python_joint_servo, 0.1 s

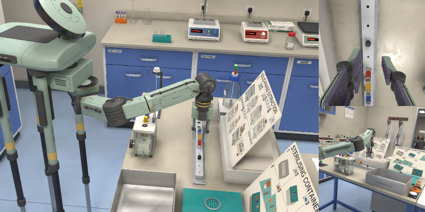R joints 46 108 -78 76 105 -106 111, 790 -59 155, -1 0 -100, -98 -21 1, 32. Torso joints 612. Base. Camera 992 -1361 1026, -25 84 -49, 95 30 3
arm.servo_j([0.809, 1.882, -1.364, 1.330, 1.839, -1.844, 1.944])
arm.gripper.move(0.032)
torso.move(0.612)
base.move(0.000, 0.000, 0.000)

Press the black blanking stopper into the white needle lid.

arm.servo_j([0.820, 1.820, -1.412, 1.380, 1.787, -1.770, 1.954])
